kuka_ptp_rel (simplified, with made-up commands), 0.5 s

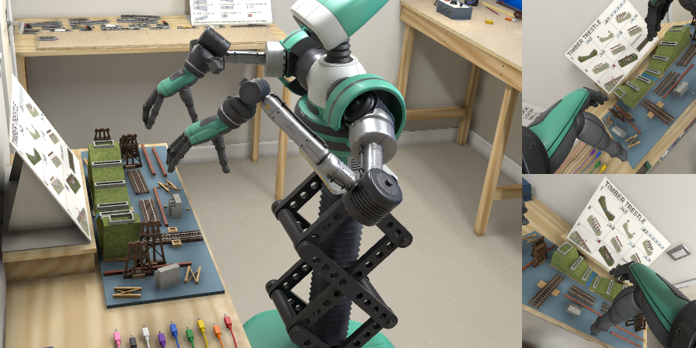R joints 94 15 -66 101 -125 106 -107, 481 42 275, 0 0 -100, 100 0 0, 96, tips 15 -12 123, 21 106 124, 4 106 125, -13 107 122, -28 104 102. L joints 52 68 -17 120 78 -87 21, 463 276 269, 3 -4 -100, -95 31 -4, 96, tips 15 12 123, 21 -106 124, 4 -106 125, -13 -107 122, -28 -104 102. Torso joints 273. Base. Camera 777 1657 981, -28 -84 -46, -96 29 6

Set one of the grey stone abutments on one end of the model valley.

L: PTP_REL {A1 22.02, A2 4.53, A3 -28.47, A4 -2.91, A5 -0.31, A6 6.60, A7 5.23}
